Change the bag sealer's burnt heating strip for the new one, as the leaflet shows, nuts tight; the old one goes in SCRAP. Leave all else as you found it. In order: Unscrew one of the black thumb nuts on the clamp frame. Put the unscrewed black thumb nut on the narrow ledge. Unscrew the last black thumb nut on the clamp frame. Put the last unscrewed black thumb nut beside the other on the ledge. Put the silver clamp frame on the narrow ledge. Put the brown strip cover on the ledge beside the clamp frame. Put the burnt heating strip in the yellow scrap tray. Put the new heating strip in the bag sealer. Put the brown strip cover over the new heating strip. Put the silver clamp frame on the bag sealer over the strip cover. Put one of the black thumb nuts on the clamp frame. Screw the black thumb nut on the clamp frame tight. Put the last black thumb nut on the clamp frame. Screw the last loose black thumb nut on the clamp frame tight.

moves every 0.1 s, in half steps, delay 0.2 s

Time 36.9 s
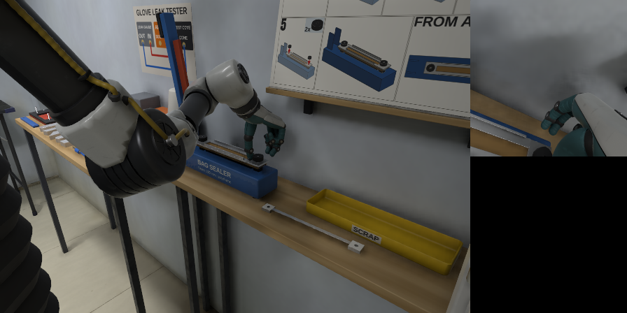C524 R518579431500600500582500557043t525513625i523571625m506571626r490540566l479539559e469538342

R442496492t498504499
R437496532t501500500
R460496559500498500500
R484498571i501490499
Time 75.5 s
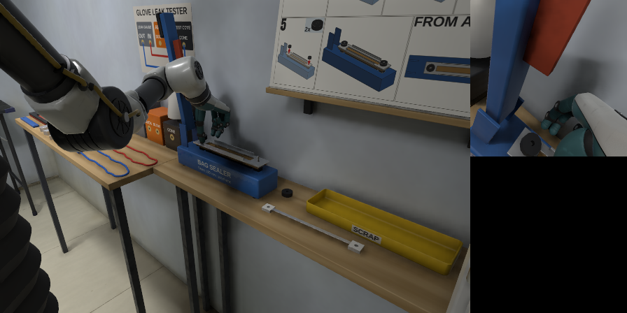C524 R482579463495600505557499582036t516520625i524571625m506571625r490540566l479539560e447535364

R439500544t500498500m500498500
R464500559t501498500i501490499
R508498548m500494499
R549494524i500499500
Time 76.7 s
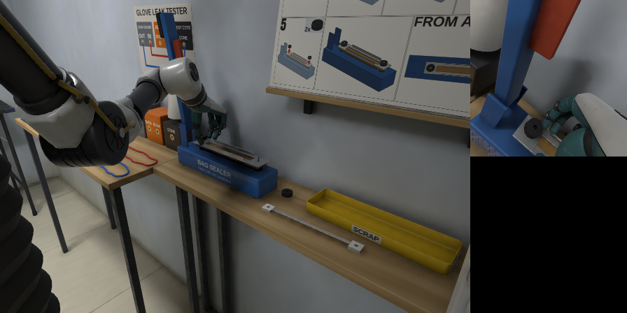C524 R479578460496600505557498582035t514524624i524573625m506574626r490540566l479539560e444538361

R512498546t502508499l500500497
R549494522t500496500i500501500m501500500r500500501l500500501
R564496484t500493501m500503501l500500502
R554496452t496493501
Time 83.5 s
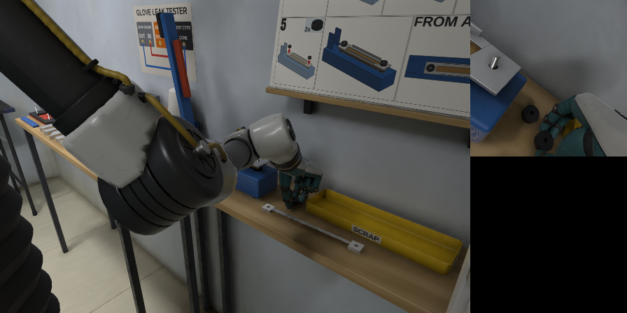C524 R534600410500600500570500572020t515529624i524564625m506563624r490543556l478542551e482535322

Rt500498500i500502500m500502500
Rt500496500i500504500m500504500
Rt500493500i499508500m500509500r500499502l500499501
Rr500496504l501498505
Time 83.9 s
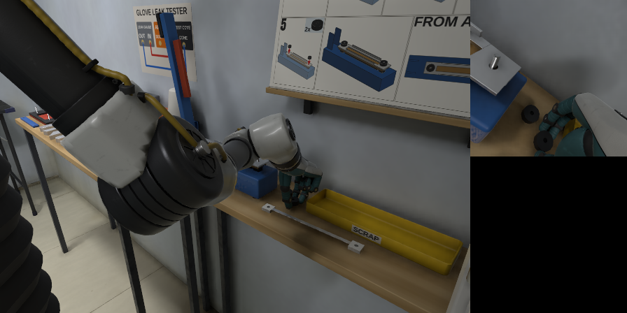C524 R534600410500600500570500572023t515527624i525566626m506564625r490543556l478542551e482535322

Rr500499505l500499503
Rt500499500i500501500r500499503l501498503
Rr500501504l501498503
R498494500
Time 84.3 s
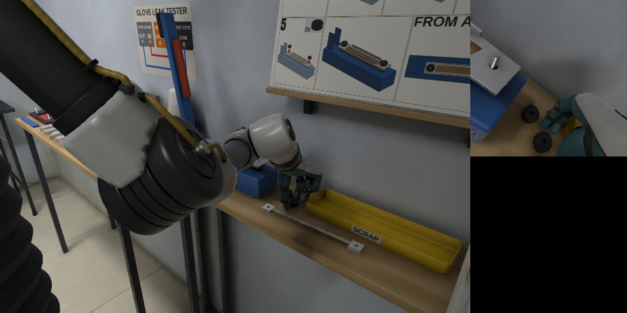C524 R534600410500600500570500572038t515520624i524574626m506573625r490541560l478540555e482535322

Rr500501503l500500502
R498492500r500500502
R498490500l500500501
R498486500r500499501l500500501
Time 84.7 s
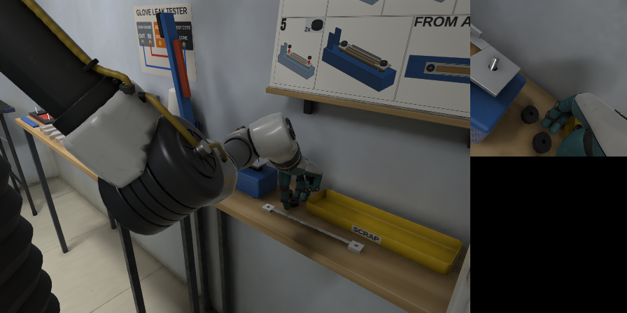C524 R534600410500600500570500572038t515520624i524574626m506573625r490541564l479538558e482535322

R498480498r500499501l500500501
R498474500
R498476500
R498484500
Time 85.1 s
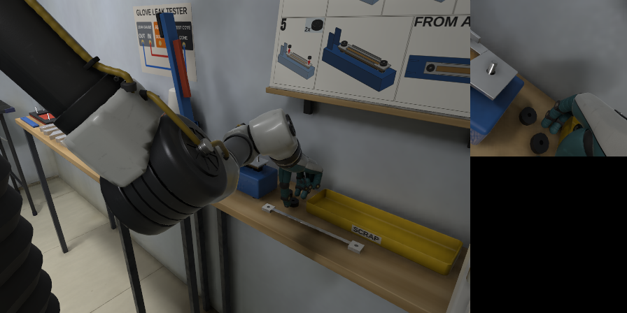C524 R534598410500600500570500572038t515520624i524574626m506573625r490541565l478539559e483534321

hold
hold
hold
R484474503516502485500t500494500i500506500m500507501
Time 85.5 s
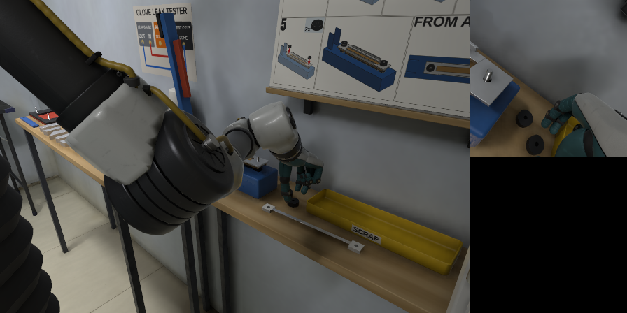C524 R534595410500600500570500571038t515520624i524574626m506573625r490540566l478539559e484533320

R470452503529502471500
R458452503535500465500m500505500
R456462505535498465500
R452470510535498467500
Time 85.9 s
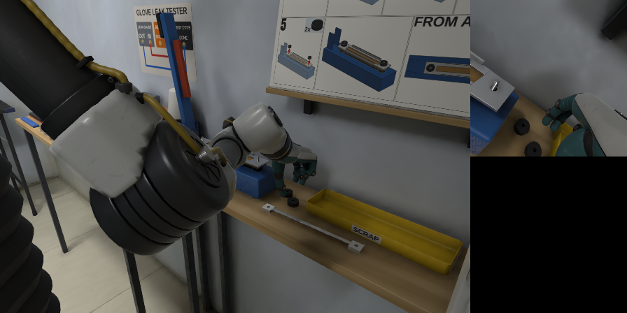C524 R531589411513598512569482570049t515515624i524579626m506579626r490540566l478539559e483534313

R448474516533500469500
R445474520531500469500
R435470530525498475500
R423464545519498483500
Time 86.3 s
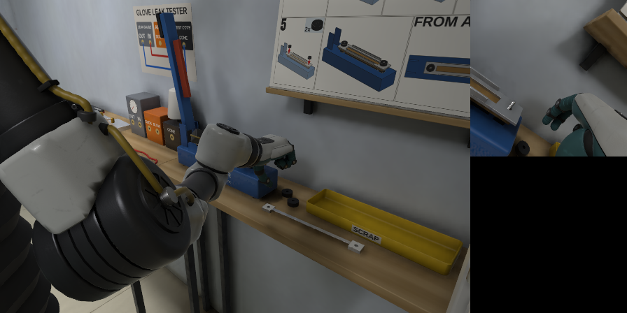C524 R522583414535587534561451562050t515514624i524579626m506580625r490540566l478539559e475538305

R420460563512498490500
R424464573508500494500
R440470574496500504500
R456478573483500519500
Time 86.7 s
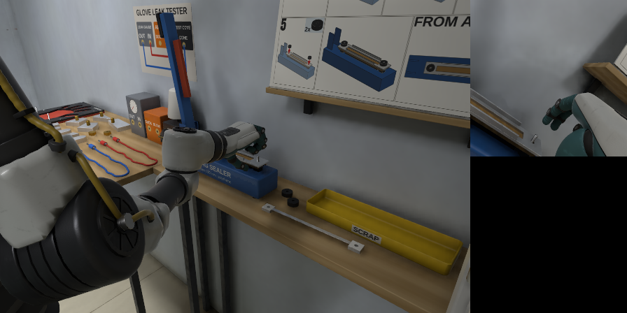C524 R508575424544578545554437556050t515514624i524579626m506580625r490540566l478539559e463545309

R466482569473500529500
R474488563465500535500
R480498555459498539500
R486508547459498539500
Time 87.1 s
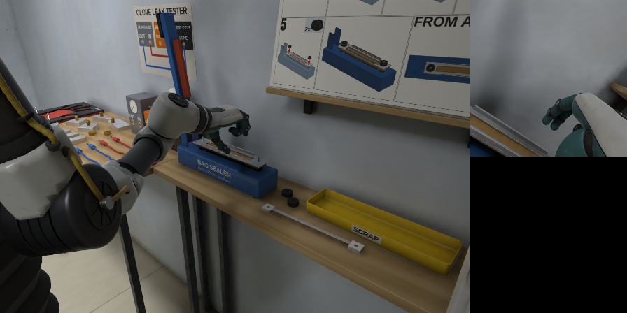C524 R499572439533588534563453562050t515514624i524579626m506580625r490540566l478539559e451548327

R489514532465498533500
R495506516481500519500
hold
R498496496
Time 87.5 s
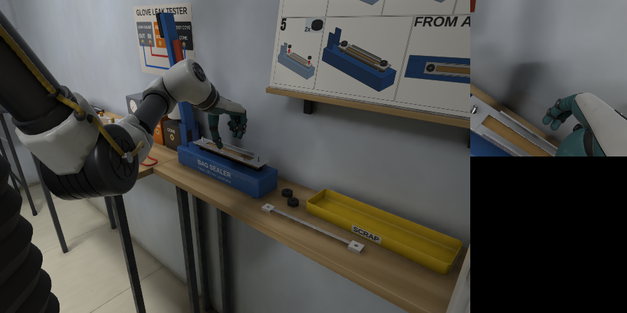C524 R495575447508599509569488571050t515514624i524579626m506580625r490540566l478539559e452543347

hold
hold
R498510498
R498520498
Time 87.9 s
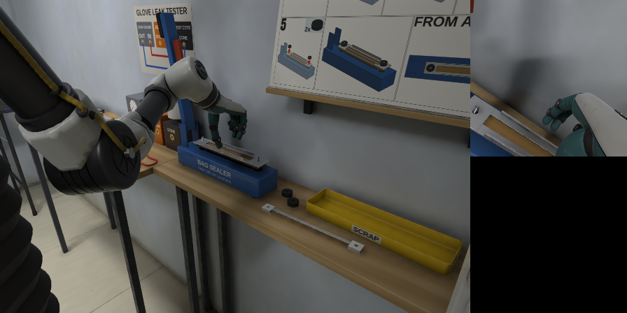C524 R495575447508599508570489571050t515514624i524579626m506580625r490540566l478539559e452542349

R498526496
R498520498
R498516498
R498508498
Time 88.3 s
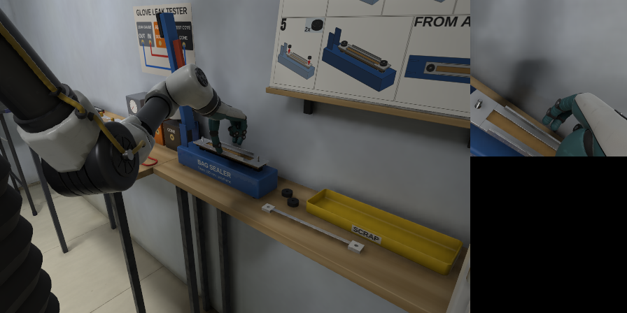C524 R495580446508599508570489571050t515514624i524579626m506580625r490540566l478539559e451543348

R498502498
hold
hold
Rt500507500i500494500m500494500
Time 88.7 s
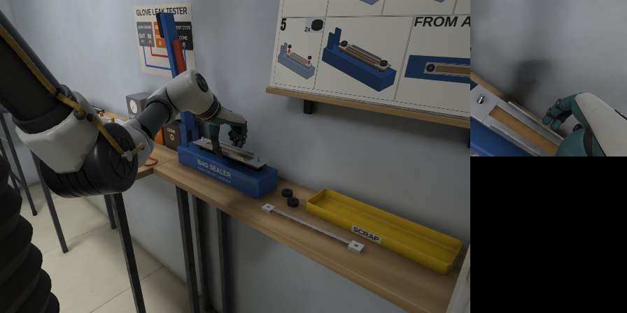C524 R495581446508599508570489571050t515514624i524579626m506580625r490540566l478539559e451543348

Rt500512500i500488500m500488500
Rt500508500i500492500m500492500
Rt501509498i499497499m500498499
R498498498t502523494i498492498m499493497r500500497l501501498
Rt504535488i498486496m499486494
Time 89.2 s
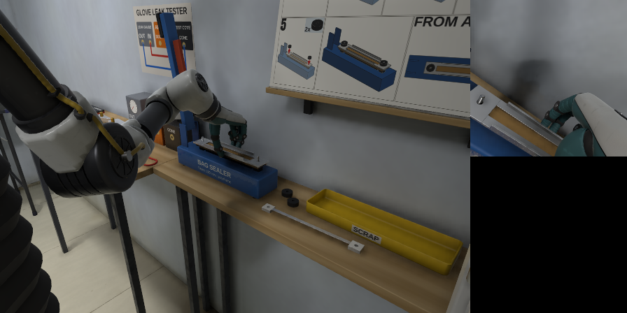C524 R495581446508599508570489571039t515519625i524573626m506573626r490540566l478539559e451543348

Rt503533489i499484496r500500497l501501497
Rt503534488i499481495m500482494r500500497
Rr500500497l500500498
R498494500i498481495r500500497l500500498
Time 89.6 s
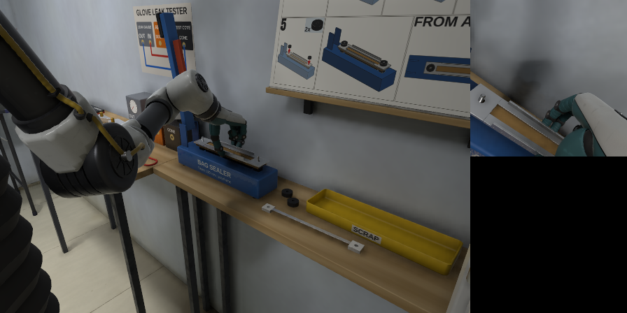C524 R495581446508599508570489571036t515522624i524573625m506574625r490540562l479540556e451543348

R498490502
R498484502r500501497l500501498
R498480500
R498476498
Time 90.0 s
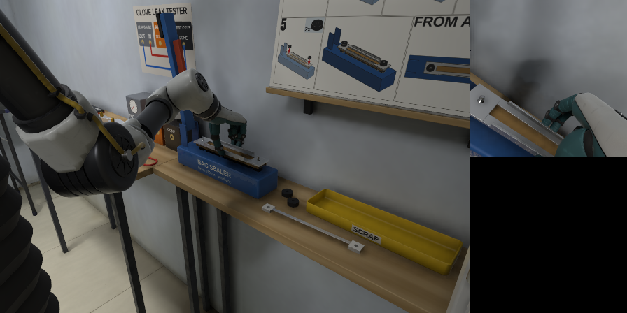C524 R495581447508599508570489571036t515522624i524573625m507573625r490540559l479540554e451543348

R498476498t504535487i498482495r499501498l500501498
R498474500
R498474500
R498480498
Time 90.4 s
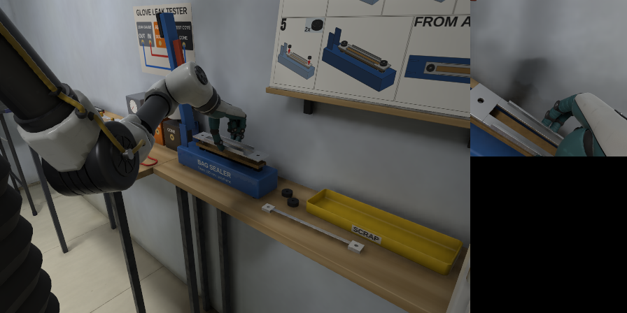C524 R495576447508599508570489571036t515522624i524573625m507573625r490542556l478542551e452543349

hold
hold
hold
R483494479
R467494457
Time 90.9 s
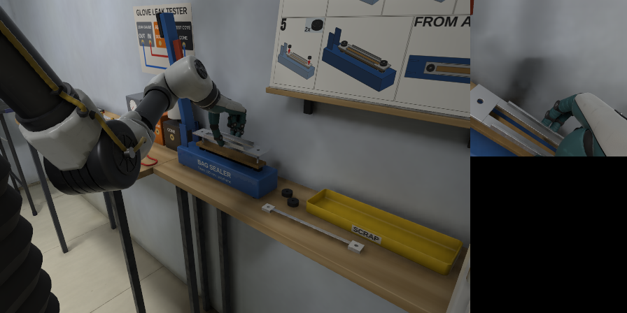C524 R495574447508599508570489571036t515522624i524573625m507573625r490542556l478542551e452542349

R456510441
R456528439
R460546443
R462554449
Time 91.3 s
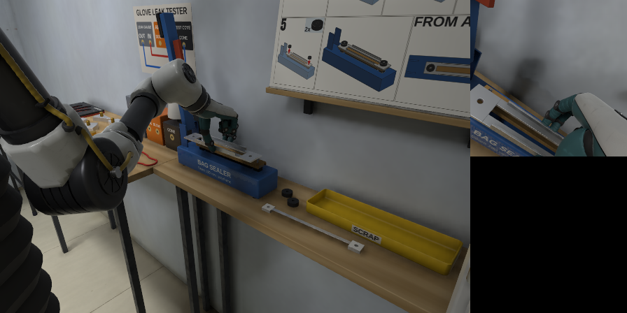C524 R488577436508599508570488571036t515522624i524573625m507573625r490542556l478542551e447547338

R469560457
R475560467500502502500
R483554479
R490546490
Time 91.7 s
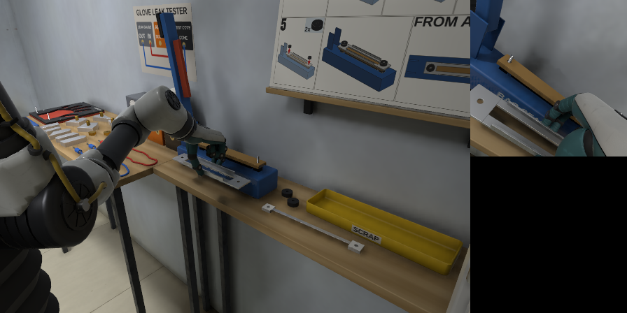C524 R482589427508599508570489570036t515522624i524573625m507573625r490542556l478542551e441550328

R498538498
R504532504
R504522506
R502516504
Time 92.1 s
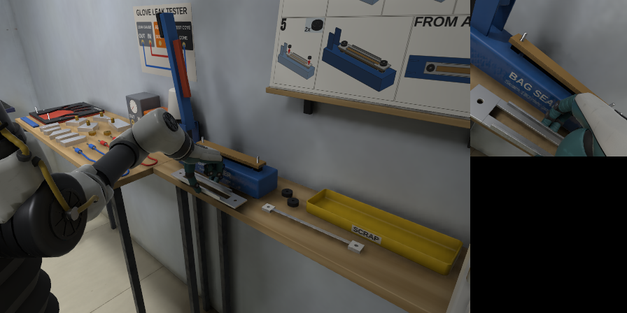C524 R481598426507599508570489570036t515522624i524573625m507573625r490542556l478542551e440550327

R500508500
R500504500
hold
hold
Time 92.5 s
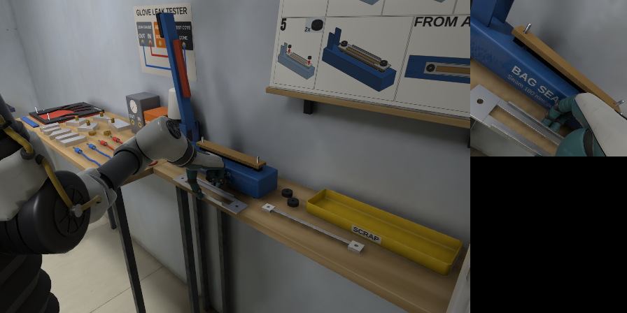C524 R481601427507599508570489570036t515522624i524573625m507573625r490542556l478542551e441550328

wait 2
R498498500t503527492i498487497m499487496r500501500
Rt501510498i499495499m500496499
Rt500499500i500501500m500501500r500499500
Rt500497500i500503500m500503500r500499500
Rt500496500i500505500m500506500
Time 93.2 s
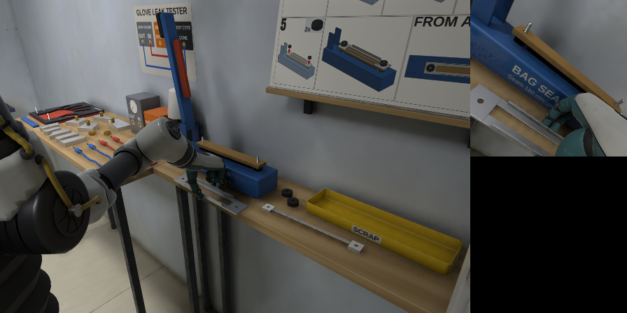C524 R481602427507599509570489570037t515521624i524573625m507573625r490542556l478542551e441550328

Rt500494500i500506500m500508500r500500503l500499504
Rt500496500i500503500m500509501r500499504l500499503
Rt500499500m499510501r500499507l501498506
Ri500499500m499510501l501499504
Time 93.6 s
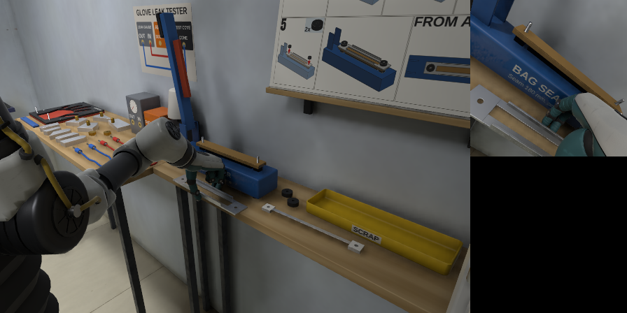C524 R481602427507599508571489570047t515515625i524579625m507575625r490541558l478541553e441550328

R500496502r500499503l500500503
R500494500m499509500r500500502l500500502
Rm500508500r500500502
R502490502
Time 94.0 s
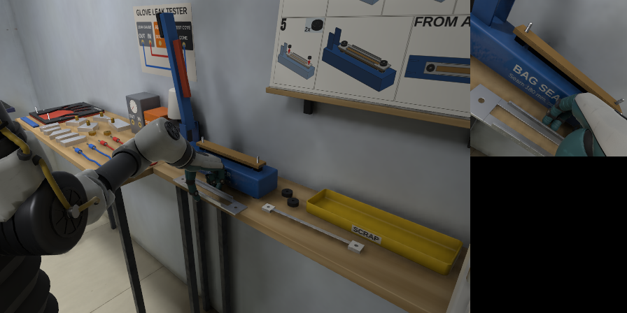C524 R481602426507599509570489570049t515515624i524578625m506579625r490540564l478540558e441550328

R502482504r500500501
R502472504
R500464504
R500460504
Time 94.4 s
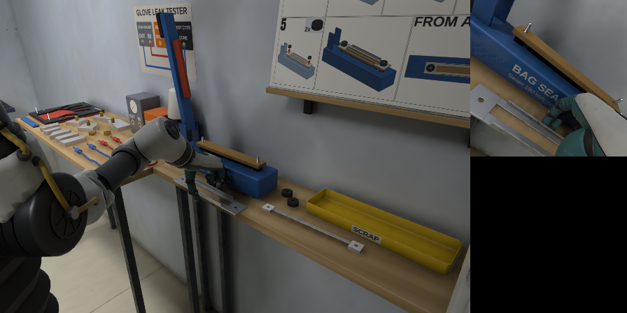C524 R481601426507599508571489570051t515515624i524578625m506582626r490540565l478539559e441550327

R500472504m500502499
Rm500501499
Rm500501500
Rm500501500
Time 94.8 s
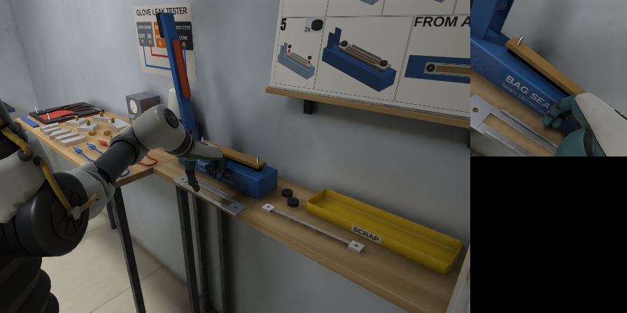C524 R481595426507599509571489570052t515515624i524578625m506584625r490540566l478539559e441550327

R498492504502498496500t500504500i500496500m500497501
R499468522513500484500m500496501
R497442544525500475500m500496500
R500432570521500477500t500499500
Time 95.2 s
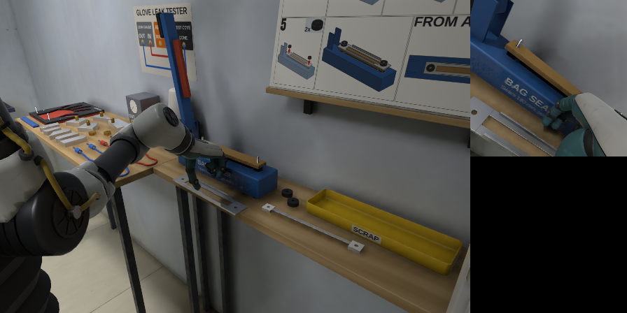C524 R482593427509599510570486570047t515517625i524576625m506581625r490540566l478539559e441550327

R503440588t500509499i499495500m500495499r500500499
R507448600496500502500t500501500i499500500m500496500r500500501
R509460596486498514500t500510498i499496499m500495499r500501500
R511476582475498525500t500496500i500503500m500500501r500500501
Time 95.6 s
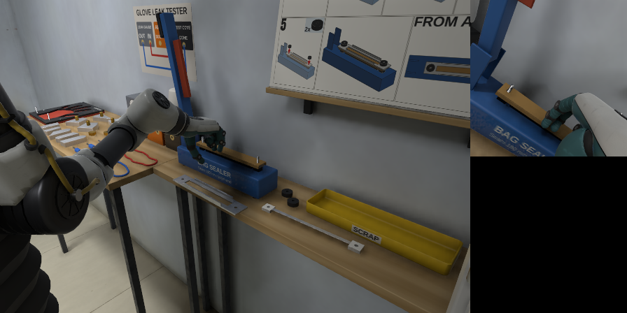C524 R483581443521595521567470568037t515522624i523572625m506576625r490540565l478539559e438549336

R508490562469500529500
R503494532479500521500
hold
hold
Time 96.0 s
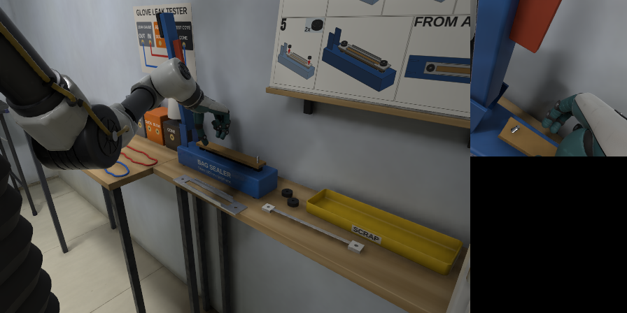C524 R484578458504600503570494571040t515520624i523574625m506575626r490540566l478539559e442539360

hold
R498496500500500500500
hold
R498502500
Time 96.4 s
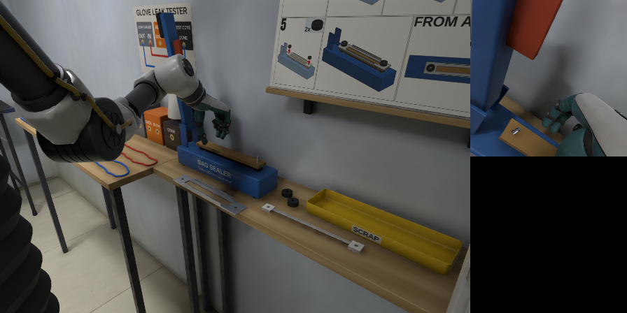C524 R484577458503600502570496571041t515519624i523575625m506575626r490540566l478539559e443537362

R498514498
R498522496
R498522496
R498518498
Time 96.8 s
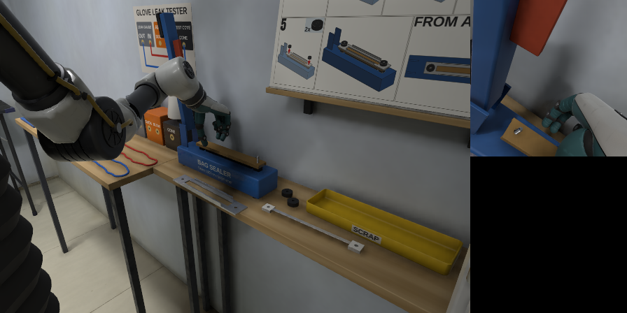C524 R484580459503600502570497571041t515519624i523575625m506575626r490540566l478539559e443537363

R498512500
R498504500
hold
hold
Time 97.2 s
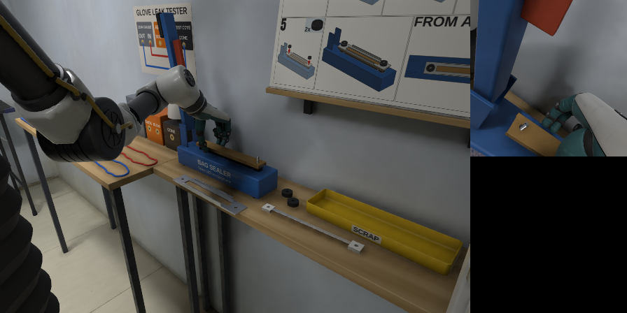C524 R484584459503600502570497571041t515519624i523575625m506575626r490540566l478539559e443537363

Rt500506500i500494500m500493499
Rt500512500i500488500m500487499
Rt500511500i500488500m500488500
R498496498t500502500i500501500m500501500
Rt501515496i499497498m500497497r500501498l501500499
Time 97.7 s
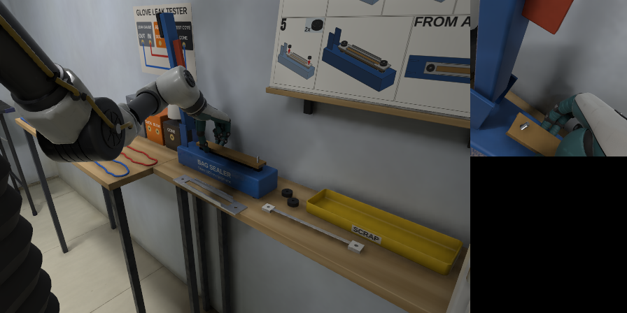C524 R484584459503600502570497571028t515523625i524567626m506567626r490540566l478539559e443537363

Rt503528490i499490496m500490494r500500497l501500497
Rt503532487i498486495m500486494r500500497
Rt503530488r500500497l500500497
Rt503533487i498483494m499483493r500500497
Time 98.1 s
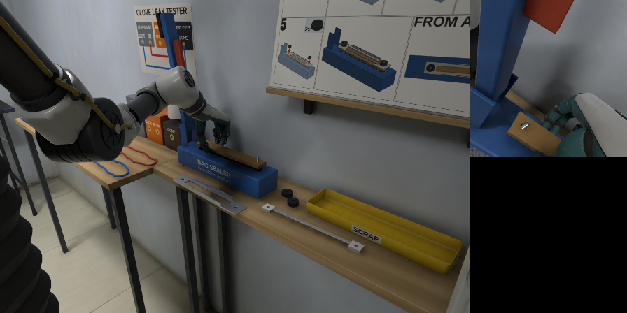C524 R484584458503600502570497571026t515526624i523567625m506568624r490540564l479539557e443537363

R498492500498500496500i499483495r500500497l500501498
R498488500496500494500r500500497l501501498
R498482500496500496500
R498476500m499484494r500501497l500501498
